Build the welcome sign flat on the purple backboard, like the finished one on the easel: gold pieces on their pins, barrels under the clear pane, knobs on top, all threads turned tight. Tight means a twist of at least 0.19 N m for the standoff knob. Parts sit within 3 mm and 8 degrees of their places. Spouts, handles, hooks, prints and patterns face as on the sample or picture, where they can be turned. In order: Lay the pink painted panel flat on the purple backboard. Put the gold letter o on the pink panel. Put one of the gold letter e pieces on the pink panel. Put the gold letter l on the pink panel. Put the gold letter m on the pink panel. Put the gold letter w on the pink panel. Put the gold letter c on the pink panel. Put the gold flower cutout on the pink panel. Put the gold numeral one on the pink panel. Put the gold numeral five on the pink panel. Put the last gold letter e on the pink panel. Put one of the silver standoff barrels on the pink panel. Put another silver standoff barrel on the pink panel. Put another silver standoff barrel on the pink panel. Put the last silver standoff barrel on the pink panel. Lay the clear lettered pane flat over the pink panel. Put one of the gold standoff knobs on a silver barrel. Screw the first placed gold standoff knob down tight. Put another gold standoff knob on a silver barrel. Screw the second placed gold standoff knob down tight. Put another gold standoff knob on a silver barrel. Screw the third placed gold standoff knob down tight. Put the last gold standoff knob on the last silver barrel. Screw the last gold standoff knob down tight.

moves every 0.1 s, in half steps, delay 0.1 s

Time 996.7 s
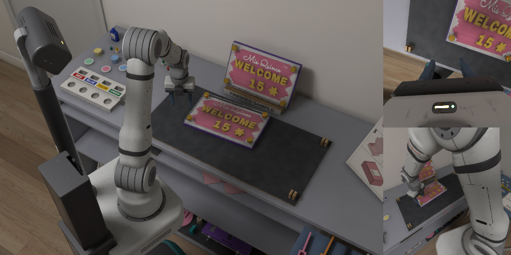C548 R476828579500600501599500490060e457705516

hold
hold
hold
hold
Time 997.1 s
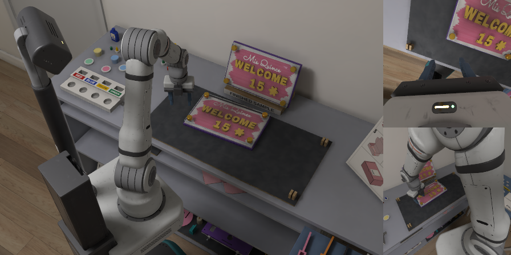C548 R476827578500600500599501490060e457704514

hold
hold
hold
hold
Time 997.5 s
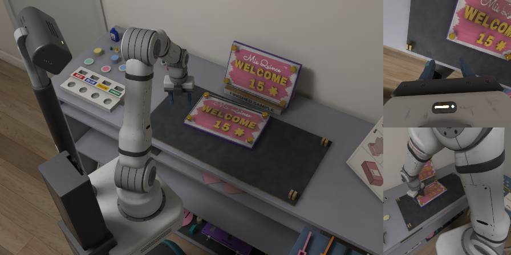C548 R476827578500600500599501490060e457704514

done
